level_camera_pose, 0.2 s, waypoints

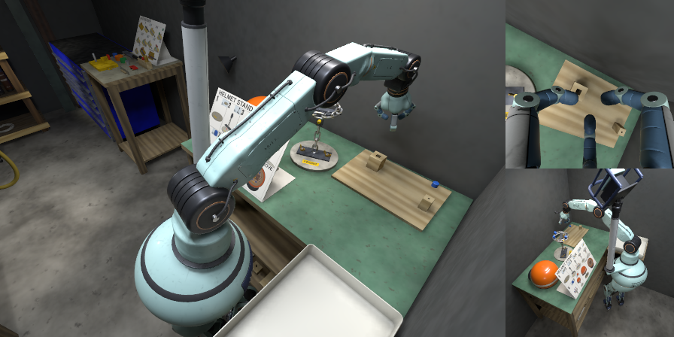R 509 512 833, 32 91 25, 65 -1 -76, 37, tips 0 -26 132, 23 13 132, -23 13 132. Base. Camera 738, -1 66 75, 100 1 0
R627628458532591525565499424037t500500500i500500500m500500500 B500500500

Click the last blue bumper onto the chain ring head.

R638636452538589525558498419037t500499501i501501500
